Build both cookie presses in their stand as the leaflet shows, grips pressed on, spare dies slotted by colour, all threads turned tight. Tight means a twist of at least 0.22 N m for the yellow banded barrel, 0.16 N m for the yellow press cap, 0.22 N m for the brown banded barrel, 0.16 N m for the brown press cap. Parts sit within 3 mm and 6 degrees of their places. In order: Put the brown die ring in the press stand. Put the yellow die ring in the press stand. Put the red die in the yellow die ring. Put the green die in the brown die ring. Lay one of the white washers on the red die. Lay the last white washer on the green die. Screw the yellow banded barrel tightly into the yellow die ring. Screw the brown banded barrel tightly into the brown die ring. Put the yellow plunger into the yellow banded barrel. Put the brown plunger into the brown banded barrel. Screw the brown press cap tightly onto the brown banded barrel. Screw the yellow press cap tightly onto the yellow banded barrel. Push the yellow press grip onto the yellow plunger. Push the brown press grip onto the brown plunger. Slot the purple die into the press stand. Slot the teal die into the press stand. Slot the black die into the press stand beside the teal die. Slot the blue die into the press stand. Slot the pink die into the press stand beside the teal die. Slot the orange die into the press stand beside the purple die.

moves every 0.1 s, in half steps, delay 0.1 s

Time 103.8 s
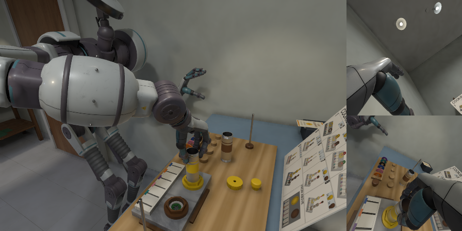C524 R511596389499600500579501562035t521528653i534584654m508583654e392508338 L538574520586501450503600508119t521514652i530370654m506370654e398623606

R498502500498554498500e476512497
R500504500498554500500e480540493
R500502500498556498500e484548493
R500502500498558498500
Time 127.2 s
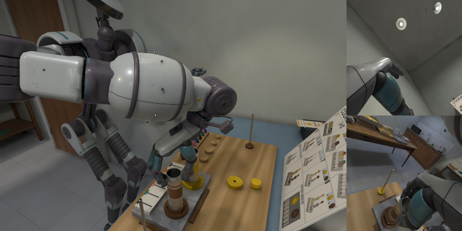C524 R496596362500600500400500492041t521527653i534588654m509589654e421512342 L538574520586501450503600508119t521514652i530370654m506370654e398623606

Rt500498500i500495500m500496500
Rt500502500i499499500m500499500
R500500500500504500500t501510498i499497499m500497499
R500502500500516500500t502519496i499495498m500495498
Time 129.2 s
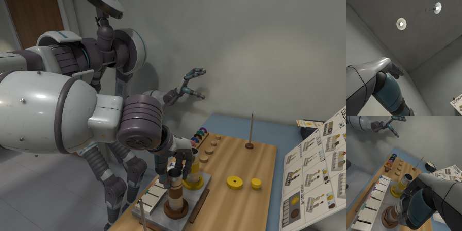C524 R496596362499600500570501572035t521530653i534585654m509585654e375517337 L538574520586501450504600508119t521514652i530370654m506370654e398622606

R498502500498568498500e450494508 Le500502500
R498502500498564498500
R500502502498562498500
R500502500498560498500
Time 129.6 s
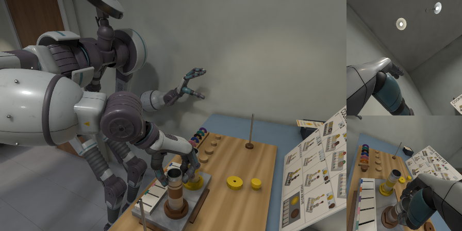C524 R496596362499600500595501532035t521530653i534585654m509585654e365516338 L538574520586501450503600508119t521514652i530370654m506370654e397622606

R502502500498560498500
R500502500498560498500
R502500500498560498500
R502500500498562500500
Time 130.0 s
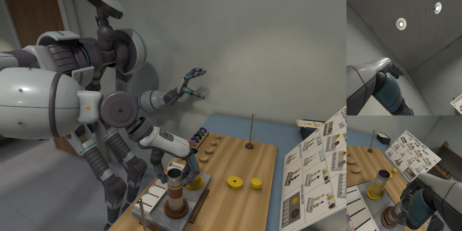C524 R496596362500600500600500490035t521530653i534585654m509585654e361517339 L538574520586501450503600508119t521514652i530370654m506370654e398622606

R502500500498564500500
R502500500498566500500
R500500500498570500500
R500500500498574500500e568490493
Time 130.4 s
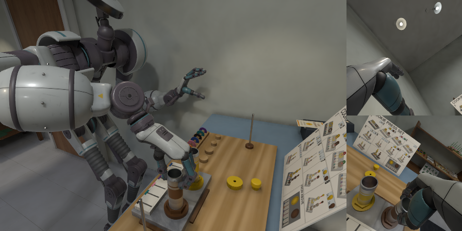C524 R496596362500600501585500447035t521530653i534585654m509585654e365517338 L538574520586501450503600508119t521514652i530370654m506370654e398622606

R502500500498578500500
R502500500498584502500e600482494
R502500500498590502500
R502500500498594502500e622478503
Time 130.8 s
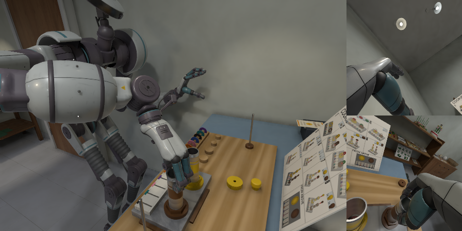C524 R496596362501600501543501410035t521530653i534585654m508585654e380515337 L538574520586501450503600508119t521514652i530370654m506370654e397623606

R500500502498598504500e626474509
R500498502498602504500e620482513
R500500502498598504500
R500498502498566504500
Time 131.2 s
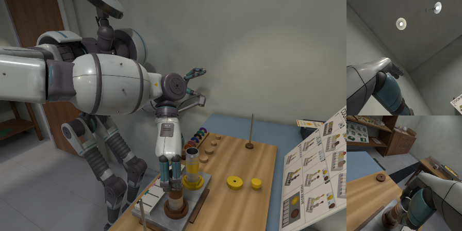C524 R496596362502600501475501403035t521530653i534585654m508585654e402511338 L538574520586501450503600508119t521514652i530370654m506370654e397622606

hold
hold
hold
R500500500500500502500
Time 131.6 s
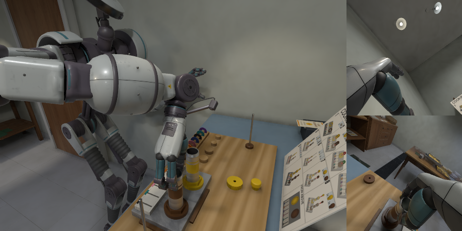C524 R496596362501600500456500410035t521530653i534585654m508585654e410513339 L538574520586501450503600508119t521514652i530370654m506370654e398623606

R500500500
Rt500509498i499495499m500496499
R498500500500498500500t501500500i500499500m500499500
Rt500499500i500501500m500501500
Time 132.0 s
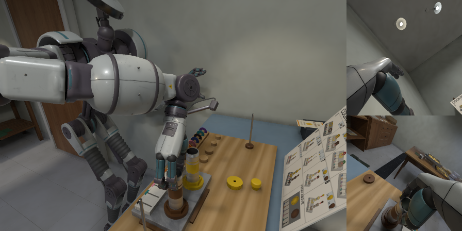C524 R496596362500600500456500410036t521529653i534585654m509585654e410513339 L538574520586501450503600508119t521514652i530370654m506370654e398623606

hold
Rt500500499i500501500m500501500
Rt500499500i500501500m500501500
R502500500500476500500t500496500i500505500m500505500e484490497
R502500500500432500500t500496500i500504500
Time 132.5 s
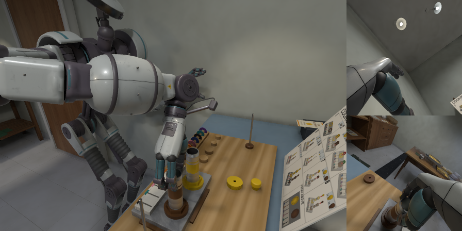C524 R496596362500600500457500410040t521527653i534587654m509587654e410513339 L538574520586501450503600508119t521514652i530370654m506370654e398623606

R500498500500400500500t500498500i500503500m500503500e404490486
R496498500502388500500i500501500
R498498500502386500500i500501500m500501500e366510491
R498502500502388498500
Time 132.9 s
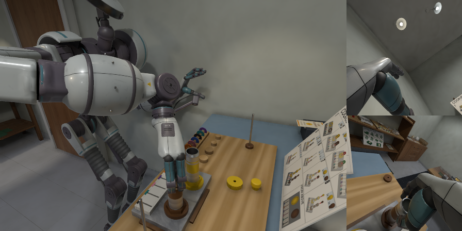C524 R496596362499600500515500401047t521524653i534591654m509591654e395511337 L538574520586501450504600508119t521514652i530370654m506370654e398623606

R498500500502394498500e372518505
R498500498502402498500
R500498500502408496500
R500500500502418496500e433514511
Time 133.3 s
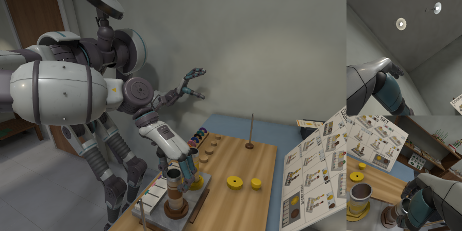C524 R496596362498600499578501437048t521524653i534592655m509592654e372515337 L538574520586501450503600508119t521514652i530370654m506370654e398623606

R498500498502428498500
R500500498504434498500
R500500498504434498500
R500500498502436498500
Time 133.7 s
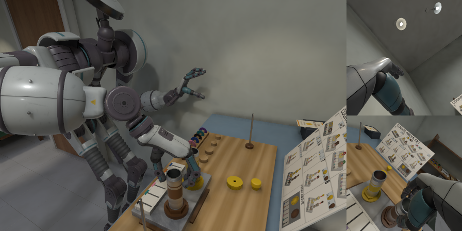C524 R496596362499600499599501486048t521524653i534592655m509592654e362517339 L538574520586501450504600508119t521514652i530370654m506370654e398623606

R500500500502438500500
R502500500502438500500e518510495
R502500500502436500500e524526493 Le500500500
R502500500504432500500e532536493
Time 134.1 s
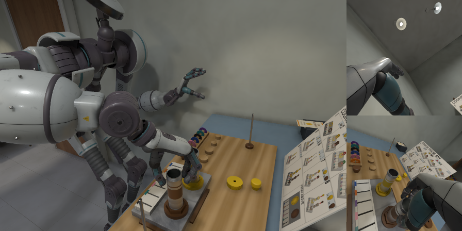C524 R496596362500600499595501530048t521524653i534592655m509592654e363518338 L538574520586501450503600508119t521514652i530370654m506370654e398623606

R500500500504428500500
R500500500502420500500
R502500502502408502500
R502500502502398502500e602502492
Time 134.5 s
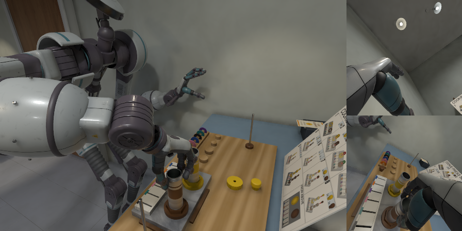C524 R495596362501600500569500573048t521524653i534592655m509592654e371523337 L538574520586501450503600508119t521514652i530370654m506370654e398623606

R502500502500392502500
R502500500500388502500
R502500500500386504500e622500509
R502500500500384504500e617480515
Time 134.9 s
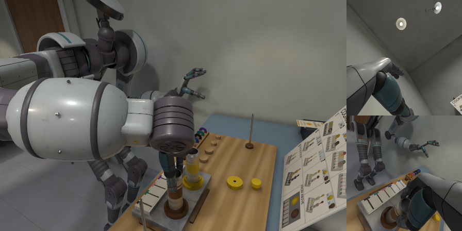C524 R496596362502600500501500600048t521524653i534592655m509592654e391524336 L538574520586501450503600508119t521514652i530370654m506370654e398624606

R502498500498386504500e607472516 Le500498500
R498504500498386504500
R500498500496386504500e575486517
R502494500496386502500e565464519
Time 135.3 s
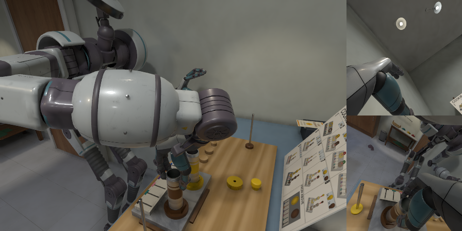C524 R496597362501600501428500570048t521524653i534592655m509592654e411522339 L538574520586501450503600508119t521514652i530370654m506370654e397623606

R502498500496386502500e553434520
R500498498498402502500e537432518
R498496498498442502500
hold
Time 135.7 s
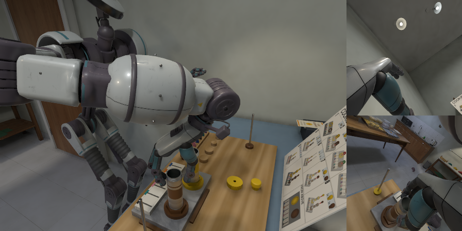C524 R496596362501600501400501500048t521524653i534592655m509592654e421512342 L538574520586501450503600508119t521514652i530370654m506370654e397623606

hold
R500502498
hold
Ri500499500
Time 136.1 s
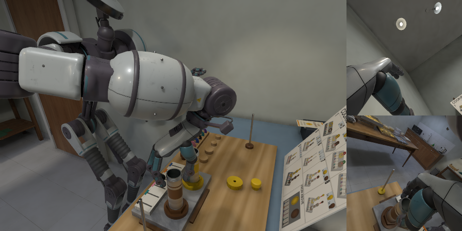C524 R496596362500600501400500491048t521524653i534592655m509592654e422510343 L538574520586501450503600508119t521514652i530370654m506370654e398623606

R500500500498502500500t500504500i500496500m500496500
Ri500495500
R500500500500502500500i500495500m501496500
R500500500t500503500i500495500m501496500
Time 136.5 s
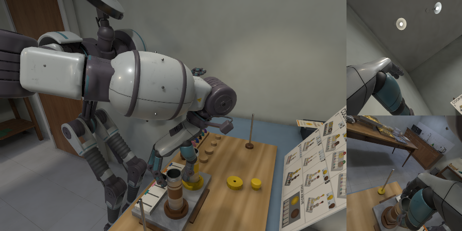C524 R496596362500600500400500492042t521527653i534588655m509589654e422510343 L538574520586501450503600508119t521514652i530370654m506370654e398623606

Rt500498500i499500500m500496500
Rm500495500
Rt501504499i499497499m500499499
Rt501513498i500493499m500497499
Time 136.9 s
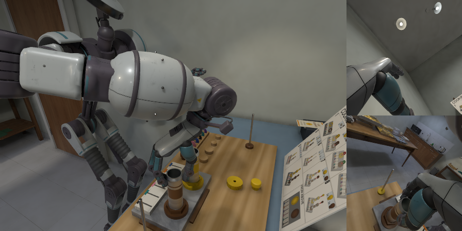C524 R496596362500600500400500493040t521526653i533587655m509585654e422510343 L538574520586501450503600508119t521514652i530370654m506370654e398623606

R500502500500512500500t501519497i500491498m499495498
R500502500500530500500m499494498
R500502500500562500500t501515497i499491498m500493498e490510496
R500502500500590500500t503516497i498490498m500492498e480508493
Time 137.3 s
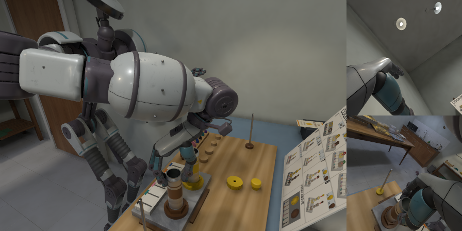C524 R496596362500600500400500502035t520530653i534585654m509586654e422511343 L538574520586501450503600508119t521514652i530370654m506370654e398623606

R498502500500608500500t503517497
R498502500500612500500i498490498e445514484
R498504500502612498500t503517496
R500502500502610498500e413514480
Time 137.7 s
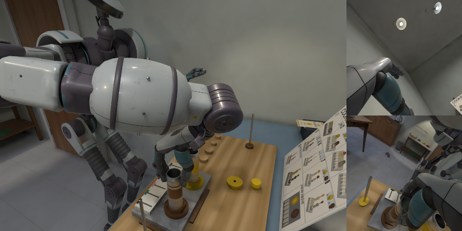C524 R496596362499600499425500566035t520529653i534585654m509585654e415513340 L538574520586501450503600508119t521514652i530370654m506370654e397622606

R498502500502608498500e407512482
R500502500500604498500e400506486 Le500502500
R500502500500598498500
R500504500502594496500e400500494
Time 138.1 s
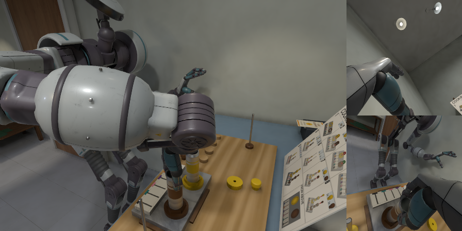C524 R496596362499600499491501600035t520529653i534585655m509585654e397515337 L538574520586501450504600508119t521514652i530370654m506370654e398624606

R498504500502590496500
R498502500500586496500
R500502502500580498500
R500502500500574498500e432498507
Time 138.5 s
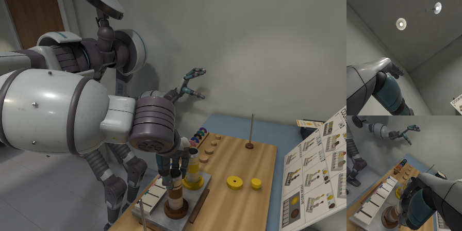C524 R496596362499600500552501586035t520529653i534585655m509585654e379516337 L538574520586501450504600508119t521514652i530370654m506370654e398623606

R500502500500570498500t504518496
R500502502498568498500
R500504502498564498500e454508506
R500502502498562498500
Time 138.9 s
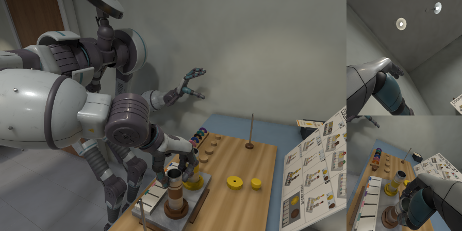C524 R496596362499600500587501550035t521529653i534585655m509585654e367515338 L538574520586501450503600508119t521514652i530370654m506370654e398622606

R500502500498562498500
R502502500498560498500
R500502500498560498500
R500502500498560498500
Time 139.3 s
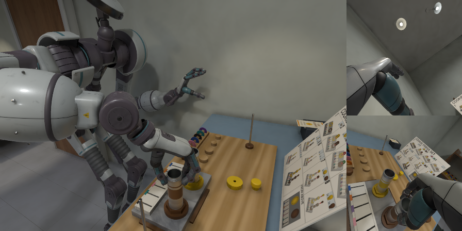C524 R496596362499600501600501508035t521529653i534585655m509584654e362516339 L538574520586501450504600508119t521514652i530370654m506370654e398623606

R500502500498562500500
R502502500498564500500
R502502500498566500500e536492493
R502500502498568500500
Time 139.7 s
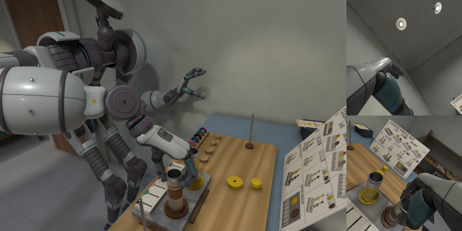C524 R496596362500600501594501465035t521529653i534585655m509584654e363517338 L538574520586501450503600508119t521514652i530370654m506370654e398623606

R502500502496574500500e570478493
R502502500496578500500
R502500500496584500500
R502500500498588502500e610480498
